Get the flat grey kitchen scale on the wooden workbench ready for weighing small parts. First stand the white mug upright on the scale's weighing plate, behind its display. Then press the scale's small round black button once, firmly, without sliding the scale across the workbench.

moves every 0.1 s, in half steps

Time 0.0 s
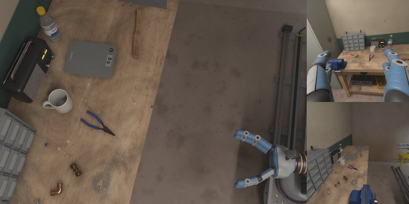C570 R573718289401512509510509599126t518426647i518574647m482574647r482426647e728698276

hold
B500495500
B500484500
B500467500
B500452500
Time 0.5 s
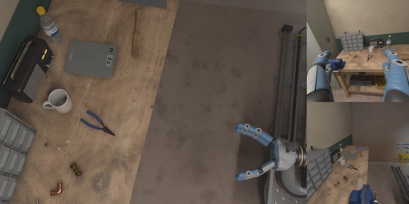C570 R575718297401512509510509599126t518426647i518574647m482574647r482426647e729698281

B500442499
B500439499
B500441499
B500448500
B500460500
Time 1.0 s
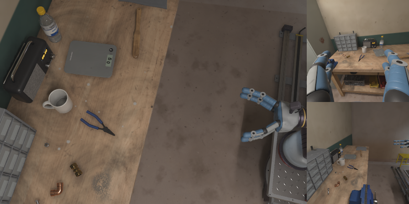C570 R581718325401512509510509599126t518426647i518574647m482574647r482426647e736698309

B500476500
hold
hold
hold
hold
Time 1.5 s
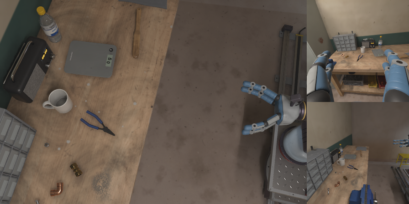C570 R582718329401512509510509599126t518426647i518574647m482574647r482426647e737698315

hold
hold
R484506503504500497500
R467510506504500491500
R441518511499502484500
R427522514493502477500
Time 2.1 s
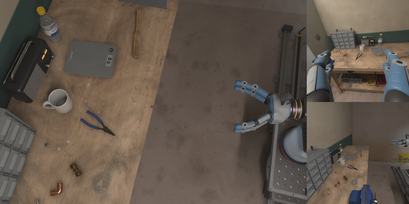C570 R574720330402519510511508599126t518426647i518574647m482574647r482426647e730693315

R412528517494502471500
R410526519497502464500
R412526519499500462500
R416524516497500462500
R416524516497500462500
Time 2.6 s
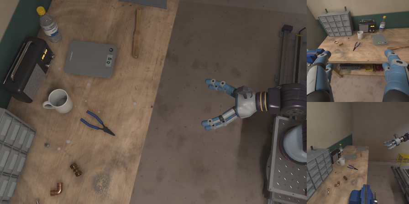C570 R552728335413548509515507599126t518426647i518574647m482574647r482426647e702680317

R410526517497500462500
R402530521499498464500
R394534520497498466500
R392536521499500476500
R392536521502500487500
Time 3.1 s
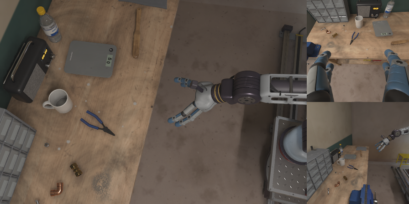C570 R527737340430571508516504599126t518426647i518574647m482574647r482426647e667677322

R394538520
R394540520502498502500
R396542520503498506500
R396542520503498507500
R396544520504498509500
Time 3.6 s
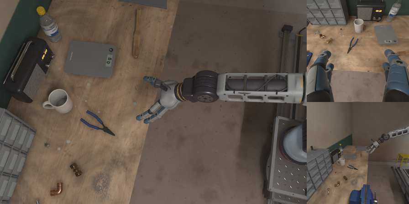C570 R501747345429569509514502599126t518426647i518574647m482574647r482426647e639682326

R396544520504498509500
R396546520504498509500
R396546520502498512500
R398550518502498512500
R399552517502500512500
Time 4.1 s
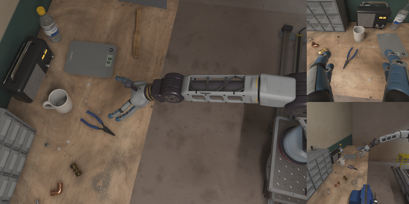C570 R475759350423564509512501599126t518426647i518574647m482574647r482426647e615694330

R399554517504500511500
R401554517502500512500
R403558517502498510500
R405560516502500510500
R411564513502500510500
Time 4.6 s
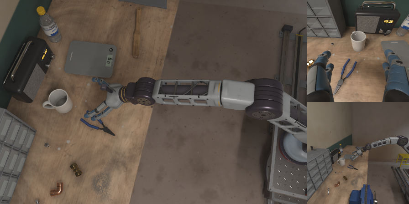C570 R450773354419557510512500599126t518426647i518574647m482574647r482426647e594713333

R420562509
R438550508501500506500
R458534504
R480516502
hold
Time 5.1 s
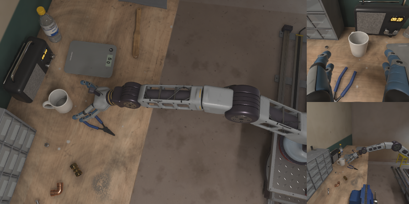C570 R439783355417555510512500599126t518426647i518574647m482574647r482426647e582729335

hold
hold
hold
R492508502499502504500t500503500i500497500m500497500r500503500
R482518501500502508500t500507500i500493500m500493500r500507500
R466532504503502514500t500510500i500491500m500491500r500509500
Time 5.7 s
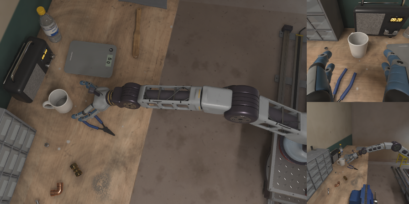C570 R437784356416553511513500599124t518430647i518570647m482570647r482430647e581731335

R456538506504502520500t500510500i500490500m500490500r500510500
R454538507502502522500t500507500i500498500m500498500r500502500
R458530506503502524500t500503502i500492502m500492502r500508502
R461524508505502524500t500494500i500500499m500500499r500500499
R454528507505500524500t500497499i500498499m500498499r500502499
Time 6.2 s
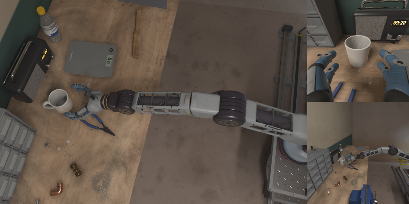C570 R426791358408537514515500599105t518438648i518559648m482559648r482441648e575745336

R449524508503500524500t500502499i500499499m500499499r500501499
R452522505502500520500t500506500
R464514505501500514500t500508501i500489501m500489501r500511501
R476508503502500508500t500500499i500499500m500499500r500501500
R484504503501500506500t500500499i500498500m500498500r500502500
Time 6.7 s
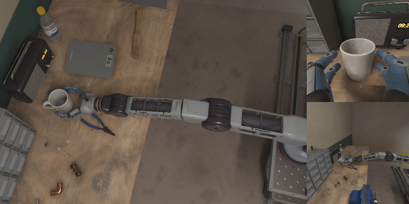C570 R416795359404524514515500599095t518443647i518554647m482554647r482446647e569766336

R490502502i500504499m500504499r500496499
hold
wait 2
Ri500501500m500501500r500499500
hold
Rt500503500i500498500m500498500r500502500
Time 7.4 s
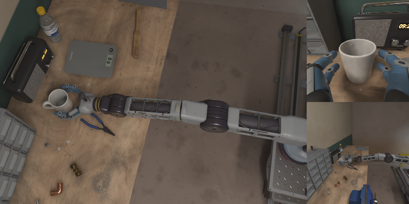C570 R415796359404522514515500599100t518442646i518558646m482558646r482442646e568770336

Rt500506500i500495500m500495500r500505500
Ri500495500m500495500r500505500
Ri500494500m500494500r500506500
Ri500495500m500495500r500506500
Rt500501500i500494500m500494500r500506500
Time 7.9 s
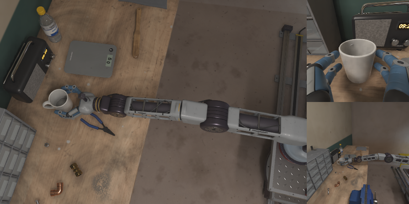C570 R415796359404522514515500599086t518448646i518550646m482550646r482450646e568770336

Rt500502500i500494500m500494500r500506500
Rt500503500i500494500m500494500r500506500
Rt500504500i500495500m500495500r500505500
Rt500504500i500499500m500495500r500505500
Rt500504500m500500501r500501500
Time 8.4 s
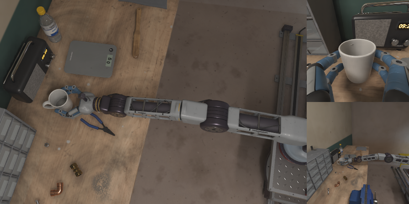C570 R415796359404522514515500599077t518453646i518545646m482545646r482456646e568770337

Rt500504500m500500501
Rt500504500
Rt500502500i500496500m500497499r500503500
Rt500509500i500485499m500485498r500515499
Rt500516498i500474496m500475496r500525496
Rt500520497i500470495m500471495r500530494
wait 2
R500486502
R501470506
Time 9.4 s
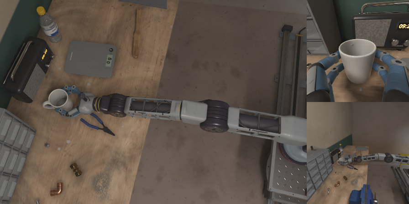C570 R415795359404522514515500599071t518457646i518544646m482543646r482458646e568770336

R507446517500502500500
R512434532500504500500
R523438555500506500500
R531456574500508500500
R535474587500510500500
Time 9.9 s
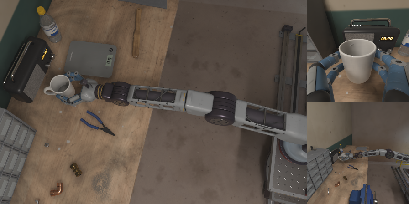C570 R420782372404522519520500598071t518457646i518544646m482543646r482458646e571758340

R536486593500510500500
R536498593500510500500
R539496594500510502500
R538500592500512500500
R538500592500512500500
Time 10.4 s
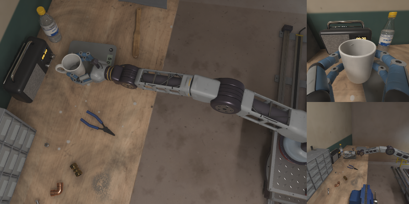C570 R429781395407522528529500596071t518457646i518544646m482543646r482458646e576749349

R536504593500512500500
R536512591500510500500
R531524576500510500500
R526532558500508500500
R515536534
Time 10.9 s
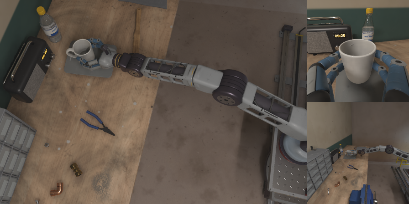C570 R437787414409522536537500593071t518457646i518544646m482543646r482458646e579749357

R508528521
R501516506
R500504502
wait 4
R500498498
hold
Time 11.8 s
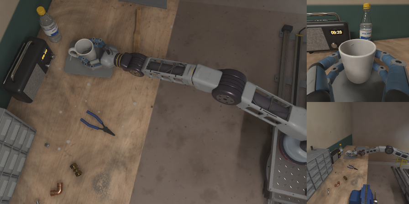C570 R438790415409522536537500593071t518457646i518544646m482543646r482458646e579751359

R500498498
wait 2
R500500500
R500504500
R500508500
R500510500
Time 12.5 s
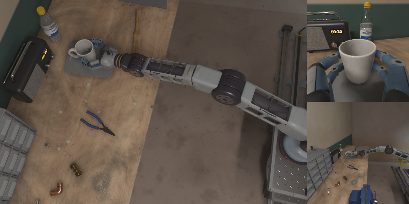C570 R437791415409522536537500593071t518457646i518544646m482543646r482458646e579751359

R500510500
R500510500
R500512500
R500498498
hold
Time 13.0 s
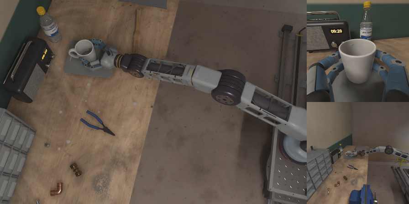C570 R437791415409522536537500593071t518457646i518544646m482543646r482458646e579752359

hold
hold
hold
hold
R500500500t500510499i500485499m500486499r500515499
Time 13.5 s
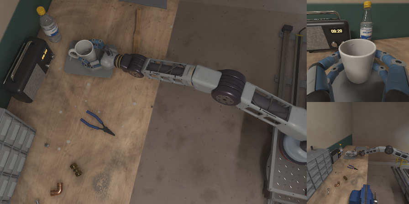C570 R437791415409522536537500593071t518457646i518544646m482543646r482458646e579751359

Rt500501500i500500501m500500501r500501500
Rt500499500i500501500m500501500r500499500
hold
Rt500499500m500500499r500499500
Rt500499500i500500499r500499500
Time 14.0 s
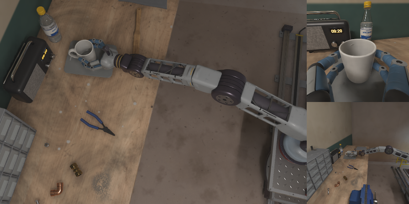C570 R437791415409522536537500593076t518454646i518546646m482546646r482456646e579751359

Rt500495500i500504500m500504500r500495500
Rt500492500i500509500m500508500r500491500
Rt500490500i500510500m500510500r500489500
Rt500492500i500508500m500509500r500491500
hold
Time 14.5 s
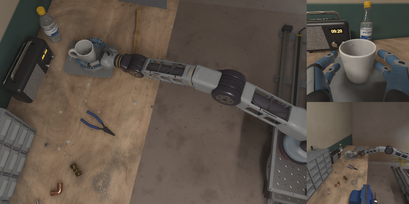C570 R437791415409522536537500593098t518443646i518557646m482557646r482444647e579751359

hold
hold
Rr500499500
hold
hold
R507500497
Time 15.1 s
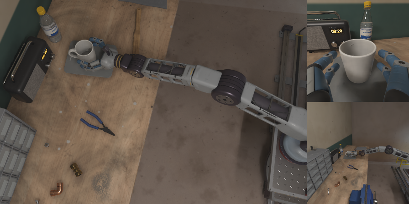C570 R437791415409522536537500593100t518442646i518558646m482558646r482442647e579751359

R519496492497502496500
R536490487494502489500
R552484484492502479500
R559484491488502472500
R558488505485502466500
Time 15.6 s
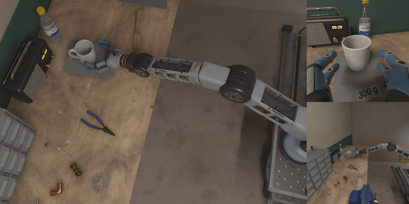C570 R447789412413534536538501592100t518442646i518558646m482558646r482442647e584737357

R553494520485504464500
R549496533485508464500
R544498540485510464500
R542500547485508466500
R537502544486506472500
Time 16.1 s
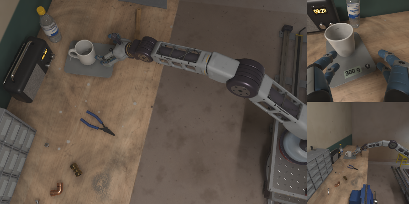C570 R459789420430563534543500590100t518442646i518558646m482558646r482442647e588732360

R530502539490504480500
R519502525496502489500
hold
R503502504500500498500
hold
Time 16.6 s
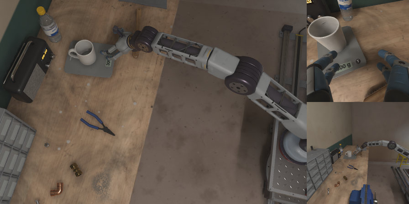C570 R464790425437570532545500589100t518442646i518558646m482558646r482442647e588736363

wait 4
R498500502
hold
hold
hold
Rt500501500
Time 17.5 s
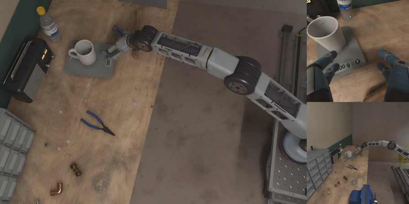C570 R464790426437571532545500589100t518442646i518558646m482558646r482442647e588736364

Rt500515505i500495503m500495503r500505503
Rt500540508i500480508m500480508r500521508
Rt500563501i500460508m500465509r500538509
Rt500574484i500462506m500462506r500544505
Rt500559476m500468502r500527502
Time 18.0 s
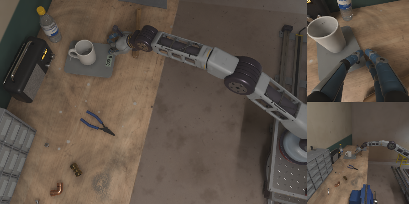C570 R464790426437571532545500589000t518516646i518525656m482524656r482479656e588736364

Rt500534480m500479499
Rt500517489m500494500r500506499
Rt498507495i500483497m500496497r500507496
Rt491497499i500471484m500495486r500509485
Rt486485501i500476466m500494467r500504467
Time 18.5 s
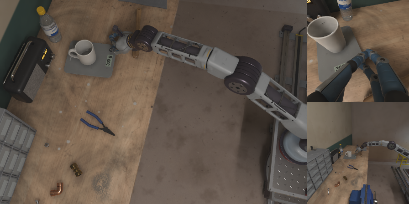C570 R464790426437571532545500589000t513518645i518525653m482507648r482494647e588736364

Rt485479501i500482457m500503459r500499460
Rt492485501i500491462m500504467r500495470
Rt496490500i500503481m500504485r500495484
Rt498497500i500505494r500496495
Rt499499500i500502498m500502497r500498497
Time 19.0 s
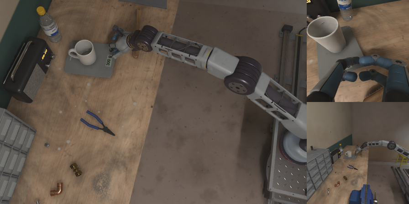C570 R464790426437571532545500589000t500499646i518512610m482510611r482490610e588736364

R500502500t500501500m500501497
R498510500500500498500i500500499
R494520501t500500501
R488534502497500494500i500499499
R487538505496500491500
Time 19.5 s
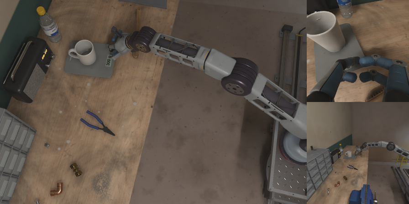C570 R462795426439573531545500589000t500500647i518512609m482511608r482489608e586740364

R489540504496500491500
R494528501497500494500
R498514500
hold
hold
R500500500
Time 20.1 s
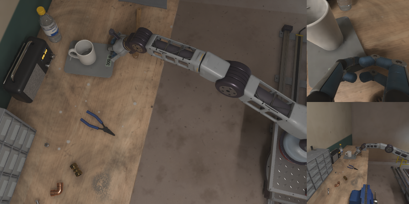C570 R461800426441575529545500589000t500500647i518511608m482511608r482489608e583749366

hold
R500504500
R500508500
R500512500500498500500
R500512500
R500512502
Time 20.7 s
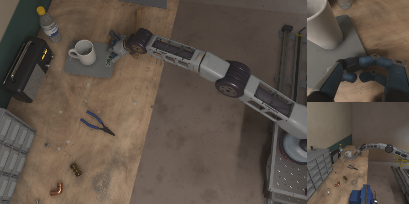C570 R461802426441575529544500590000t500500647i518511608m482511608r482489608e583749366

R500512502
R500516502
R500520502
R500500502
Rt499499501
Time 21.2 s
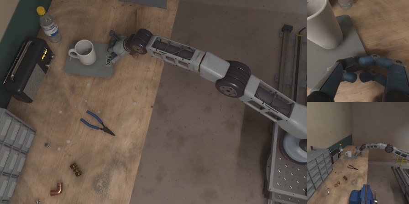C570 R461802426441575529544500590000t501500647i518511608m482511608r482489608e583749366

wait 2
Rt499500500
hold
R500496500
R500484500
R506464499t499499500
R515444493500500502500
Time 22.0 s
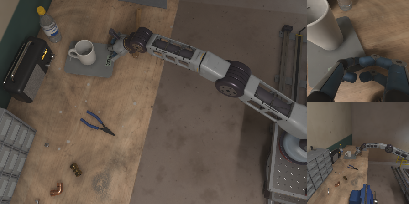C570 R462799426441575529544500590000t499500647i518511608m482511608r482489608e583748366

R530432486501500504500t501500500
R548434474503500504500t501501499
R563438469503500504500t501501500
R572444464
R571450466500500502500
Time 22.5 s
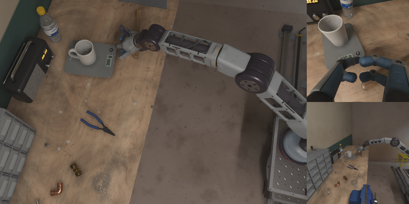C570 R474783420439573530544500590000t500500647i518511608m482511608r482489608e595721360

R565454467500500502500
R552462474
R539474480500500500500
R522486490
R511494496
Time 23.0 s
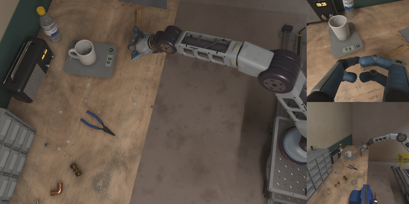C570 R486775414438572531544500590000t500500647i518511608m482511608r482489608e607707354

R502498500
hold
hold
Rt500499500
Rt502489504i500503511m500503511r500496511
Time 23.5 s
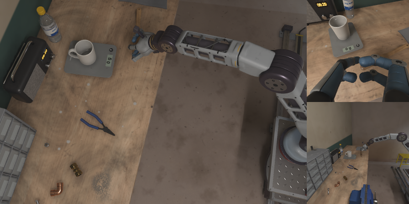C570 R486774414438572531544500590000t500500647i518511609m482511609r482489609e607706354

Rt506469507i500520531m500520531r500480531
Rt511446504i500546537m500546537r500454537
Rt514446498i500555524m500555524r500445524
Rt509462494i500538508m500538508r500461508
Rt506478494i500521499m500521499r500479499
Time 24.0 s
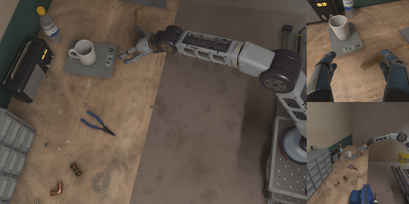C570 R486774414438572531544500590119t515433650i518568648m482568648r482431648e607706354

Rt504489496
Rm500504499
hold
hold
hold
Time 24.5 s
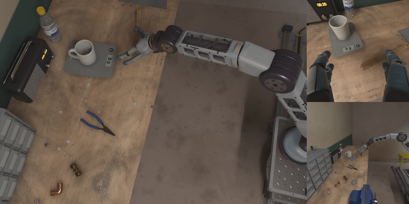C570 R486774414438572531544500590126t519425646i518574647m482574647r482426647e607706354

hold
hold
hold
hold
hold
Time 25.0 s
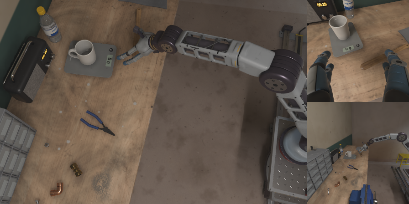C570 R486774414438572531544500590126t519425646i518574647m482574647r482426647e607706354

done
